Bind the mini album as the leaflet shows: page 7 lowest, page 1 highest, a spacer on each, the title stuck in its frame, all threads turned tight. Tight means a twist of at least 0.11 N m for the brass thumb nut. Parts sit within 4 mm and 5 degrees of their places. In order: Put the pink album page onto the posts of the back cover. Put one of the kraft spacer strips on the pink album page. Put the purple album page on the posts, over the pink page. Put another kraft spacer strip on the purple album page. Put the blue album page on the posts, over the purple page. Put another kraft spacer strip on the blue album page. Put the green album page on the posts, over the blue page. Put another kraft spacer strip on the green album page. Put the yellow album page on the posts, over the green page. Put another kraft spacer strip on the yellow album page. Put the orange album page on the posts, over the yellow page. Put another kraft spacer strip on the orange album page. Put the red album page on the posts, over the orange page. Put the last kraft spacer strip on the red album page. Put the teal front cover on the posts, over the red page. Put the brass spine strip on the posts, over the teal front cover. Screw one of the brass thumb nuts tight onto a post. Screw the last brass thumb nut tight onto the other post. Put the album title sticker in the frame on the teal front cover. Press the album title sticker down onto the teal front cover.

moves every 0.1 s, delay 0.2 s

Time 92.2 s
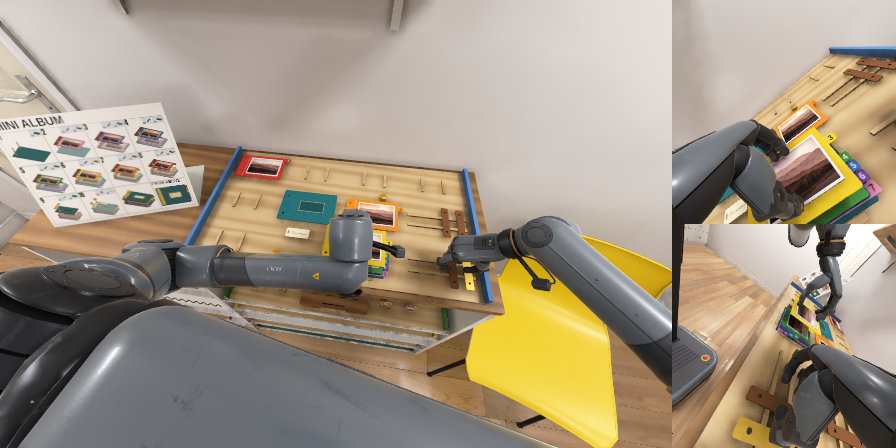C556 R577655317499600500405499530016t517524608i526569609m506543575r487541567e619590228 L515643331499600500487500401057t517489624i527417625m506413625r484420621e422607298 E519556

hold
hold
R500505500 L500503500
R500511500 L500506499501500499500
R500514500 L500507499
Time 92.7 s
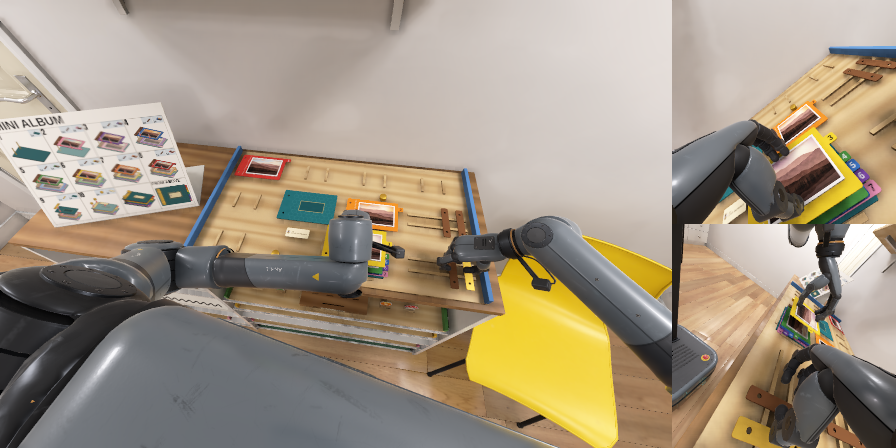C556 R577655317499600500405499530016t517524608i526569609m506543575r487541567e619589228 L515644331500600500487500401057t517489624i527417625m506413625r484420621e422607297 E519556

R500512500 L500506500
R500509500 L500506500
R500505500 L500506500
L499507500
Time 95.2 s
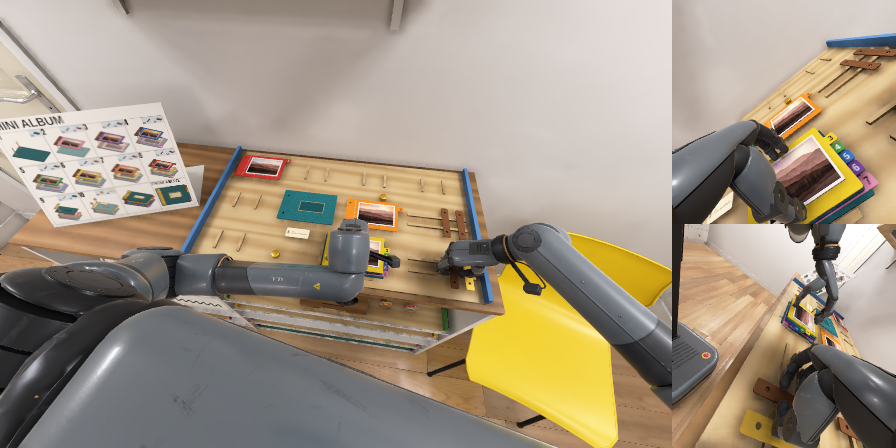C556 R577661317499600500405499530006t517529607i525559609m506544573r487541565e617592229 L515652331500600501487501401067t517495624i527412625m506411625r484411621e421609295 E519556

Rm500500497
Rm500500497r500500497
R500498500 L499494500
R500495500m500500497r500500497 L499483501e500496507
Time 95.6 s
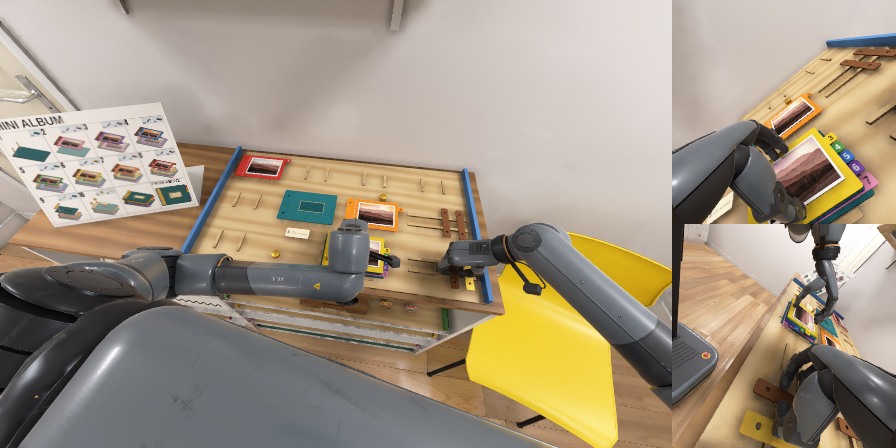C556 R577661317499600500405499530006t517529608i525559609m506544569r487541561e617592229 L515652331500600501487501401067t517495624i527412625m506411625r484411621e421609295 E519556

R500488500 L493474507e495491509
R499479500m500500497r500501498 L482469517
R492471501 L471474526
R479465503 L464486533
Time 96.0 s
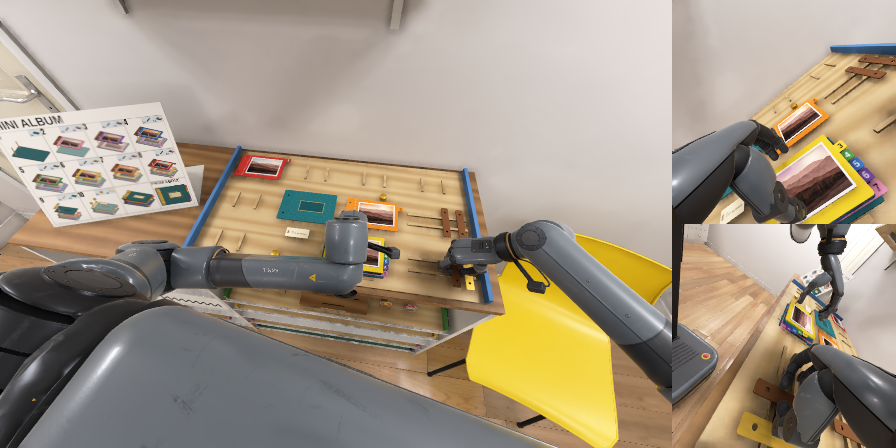C556 R577657317499600500405499530006t517529608i525559609m506544566r487541558e618591228 L512644333501600501487501401067t517495624i527412625m506411625r484411621e420607297 E519556

R465469506m500501498r500501499 L460495536
R453484508 L459497537e471474496
R448496509 L460498537500499501500e474473497
R447500510 L461498538
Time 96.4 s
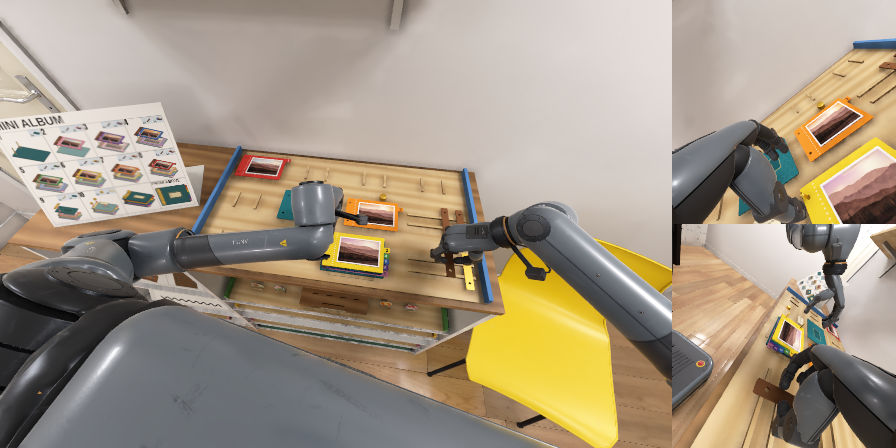C556 R567645319500600500405500530006t517529608i525559609m506544564r487542557e620588230 L497639348500600501487501401067t517495624i527412625m506411625r484411621e408598296 E519556

R446500510 L461498537500500500500
R446500509 L460497537
R446500508 L464497532
R446500508500501500500 L472498525500499500500
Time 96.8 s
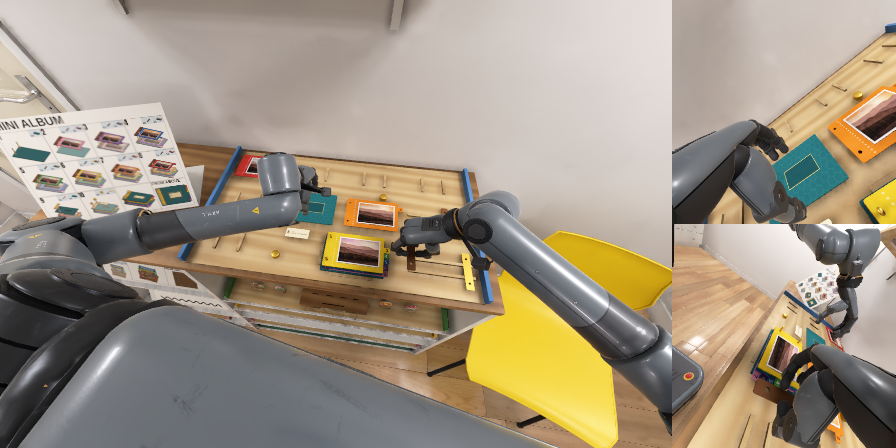C556 R543645323500600500405500530006t517529608i525559609m506545563r486542557e613595240 L479638364500600500487500401067t517495624i527412625m506411625r484411621e398587294 E519556

R446500509 L483499516
R447500509 L494499507
R447500509
R447500509 L500500499
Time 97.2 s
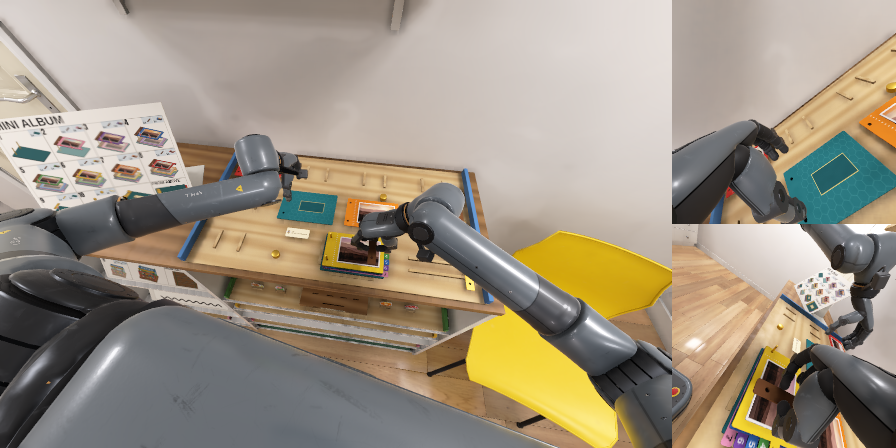C556 R520645327500600499405500531006t517529608i525559609m506545563r486542557e602601253 L469637373500600500488500401067t517495624i527412625m506411625r484411621e394581294 E519556

R453502507
R464505505
R479508504
R491508502
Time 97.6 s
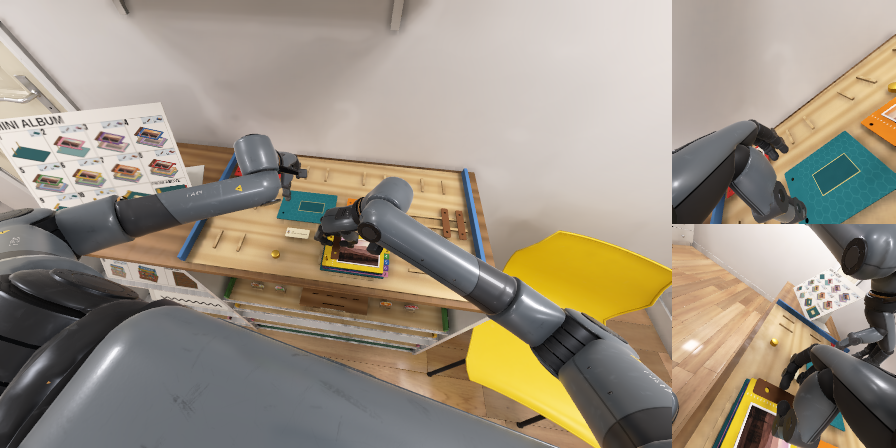C556 R499645330500600499405500531006t517529608i525559609m506545563r486542557e588604264 L469637373500600500488500401067t517495624i527412625m506411625r484411621e394581294 E519556

R499506500
hold
R500501500
hold
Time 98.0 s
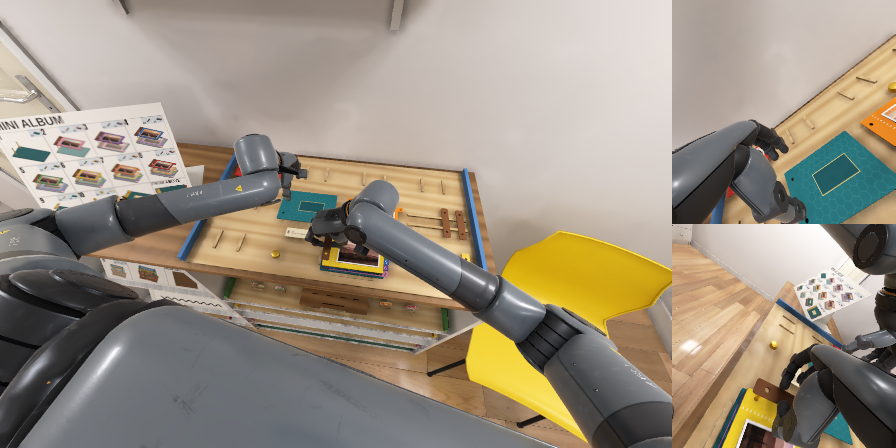C556 R495648331500600500405500531006t517529608i525559609m506545563r486542557e584605266 L469637373500600500488500401067t517495624i527412625m506411625r484411621e394581294 E519556

R500500500
hold
hold
hold
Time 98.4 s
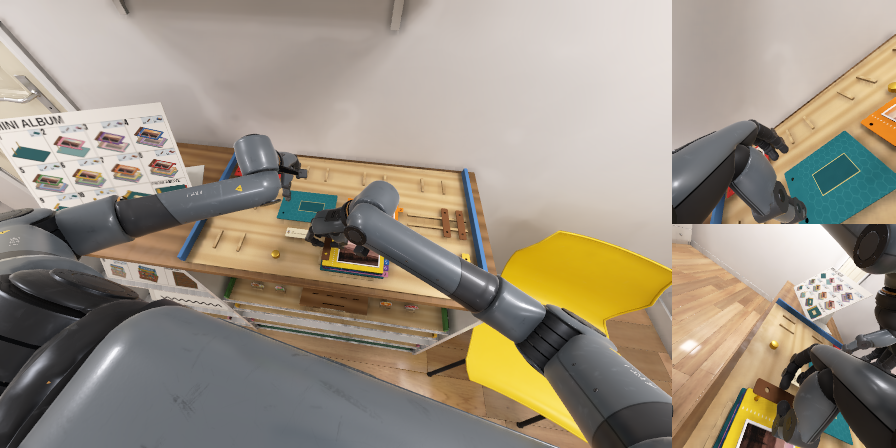C556 R495648331500600500405500531006t517529608i525559609m506545563r486542557e584605266 L469637373500600500488500401067t517495624i527412625m506411625r484411621e394581293 E519556

R500503500
R500506500501501500500
R500506500
R500505500
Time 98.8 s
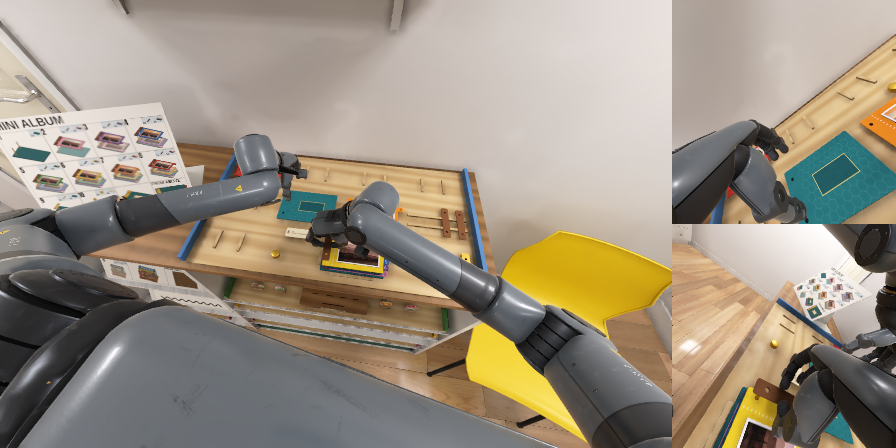C556 R495649331500600500405500531006t517529608i525559609m506545563r486542557e584605266 L469637373500600500488500401067t517495624i527412625m506411625r484411621e394581294 E519556

R500506500
R500507500
R500510500
R500512500
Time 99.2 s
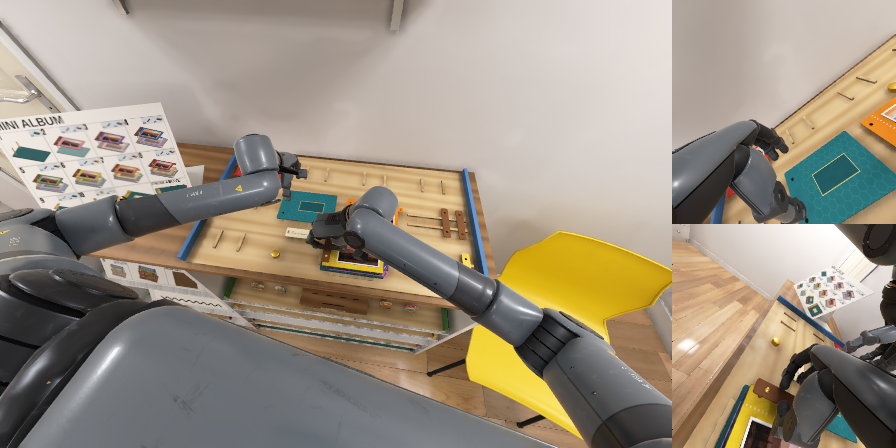C556 R494652331500600501405499532006t517529608i525559609m506545563r486542557e583606265 L469637373500600500488500401067t517495624i527412625m506411625r484411621e394581294 E519556

R500509500
R500505500
hold
R500501500
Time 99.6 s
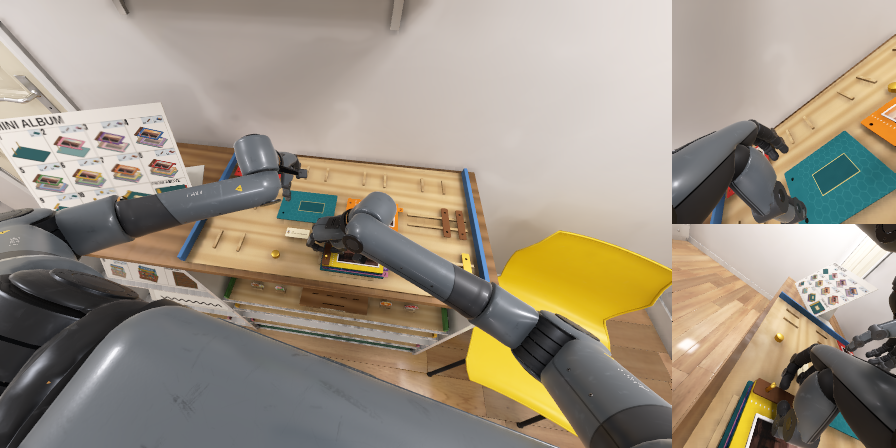C556 R494656331500600501405499532006t517529608i525559609m506545563r486542557e583607264 L469637373500600500488500401067t517495624i527412625m506411625r484411621e394581294 E519556

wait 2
Rt502506498i500494497
Rt501502499i500498499
Rt500499500i500501500
Rt500498500
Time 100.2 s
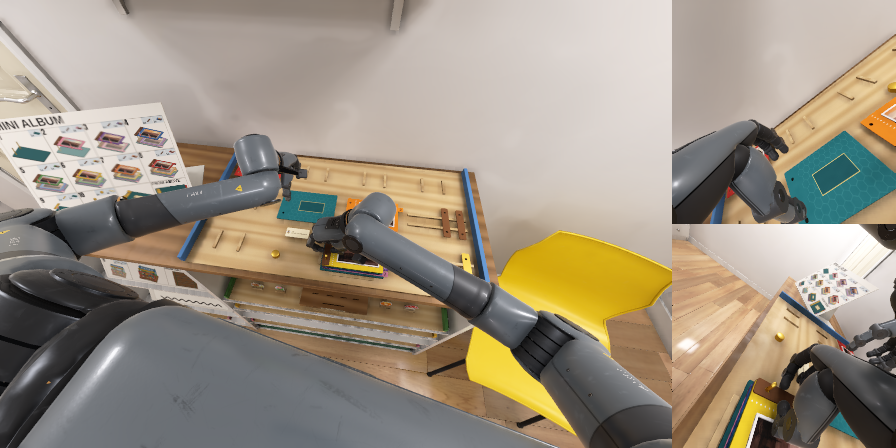C556 R494656332500600501405499532006t517529608i525559609m506545563r486542557e582607264 L469637373500600500488500401067t517495624i527412625m506411625r484411621e394581294 E519556

Rt500497500i500503500
Rt500497500i500503500
Rt500494502i501507500m500500502r500499501
Rt500495501m500500506r500499505
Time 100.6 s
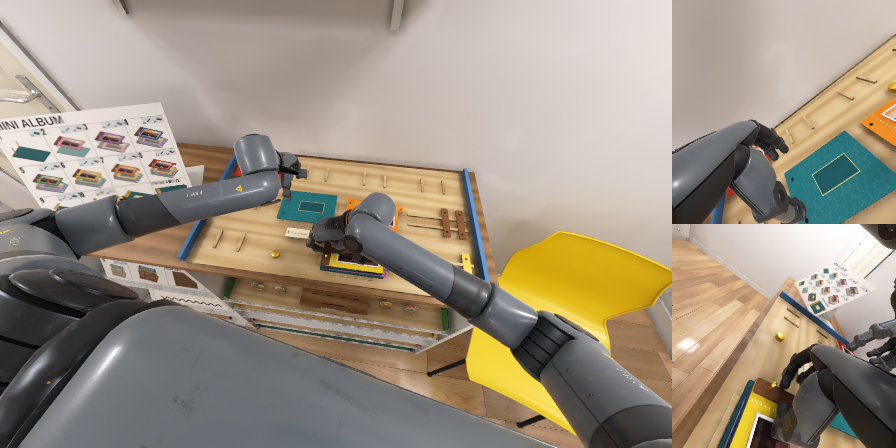C556 R494657331500600501405499532008t517528608i525560609m506545563r486542557e582607264 L469637373500600500488500401067t517495624i527412625m506411625r484411621e394581294 E519556

Rt500495500m500498507r500498506
Ri500502500m500499507r500498506
Rt501498500m500500506r500499505
Rr500500504
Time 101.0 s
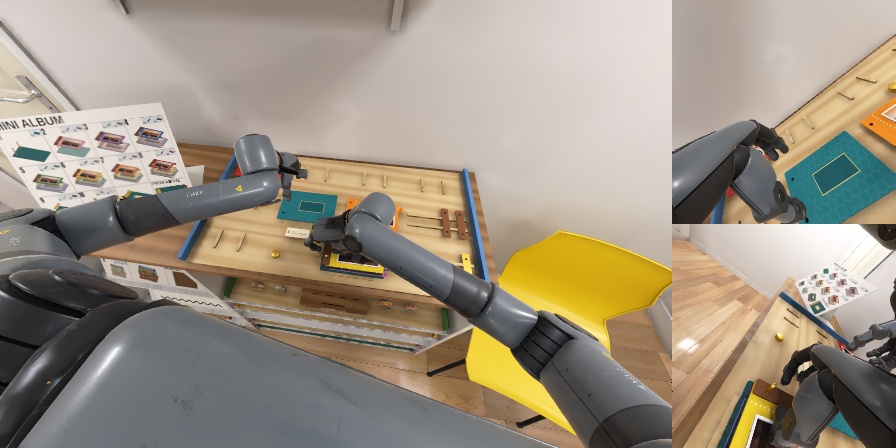C556 R494656332500600501405499532016t517523608i526567609m506544568r487541561e582607264 L469637373500600500488500401067t517495624i527412625m506411625r484411621e394581294 E519556

hold
Rm500500501
Rt500499500m500500501
R501499499t500498500i500501500
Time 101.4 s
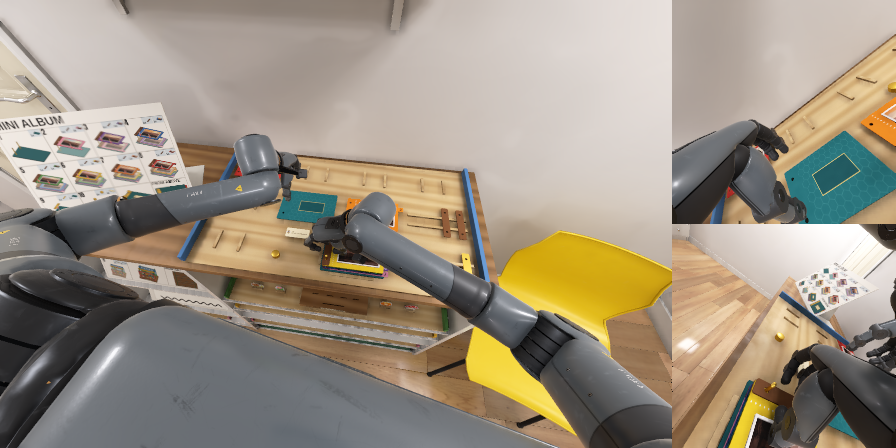C556 R494656332500600501405500532017t517522607i526568609m506544574r487540566e582607264 L469637373500600500488500401067t517495624i527412625m506411625r484411621e394581294 E519556

R501490499
R502478500i500501500
R508466503t500502500
R517461505t500503500
R531471509
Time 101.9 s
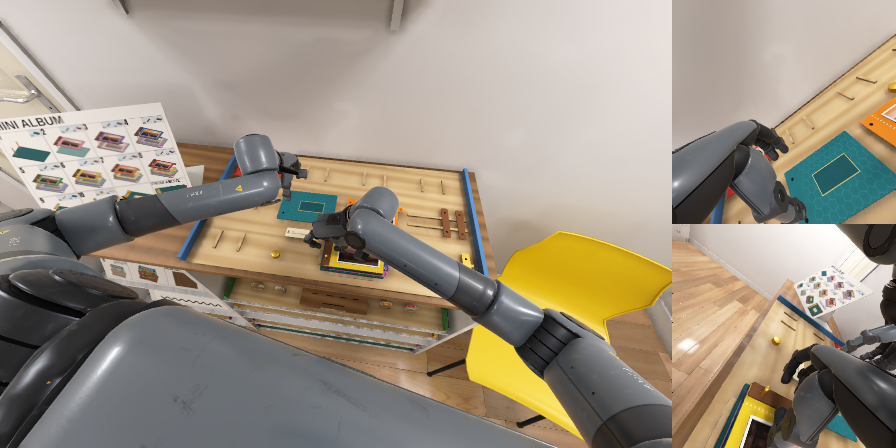C556 R495650331500600501405499532019t517521607i526569609m506544575r487540567e584606265 L469637373500600500488500401067t517495624i527412625m506411625r484411621e394581294 E519556

R544485512 L502500500
R550495513 L512500499
R550499513 L523501497
R550500514 L536501495e520516516
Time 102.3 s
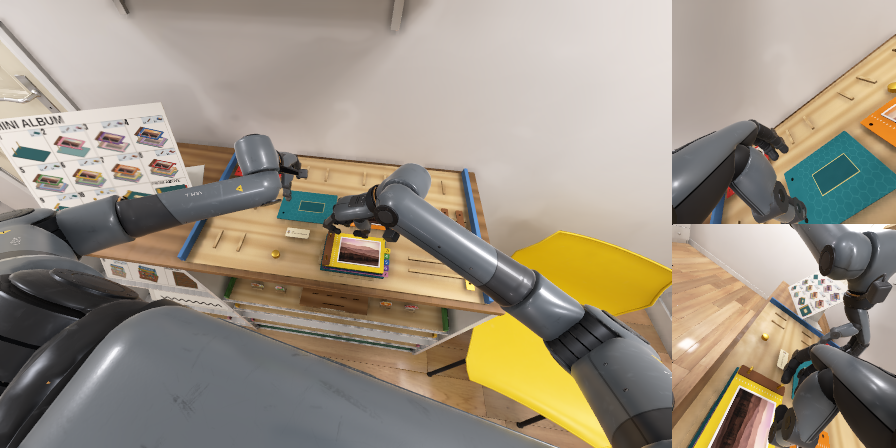C556 R510640336500600501405499532017t517523607i526569609m506544575r487540567e592601265 L470637373500600500488500401067t517495624i527412625m506411625r484411621e394581294 E519556

R550500514 L546502494e528519520
R550500514499499500500 L551502494500501500500
R550500514 L551502493
R550500514 L551502493
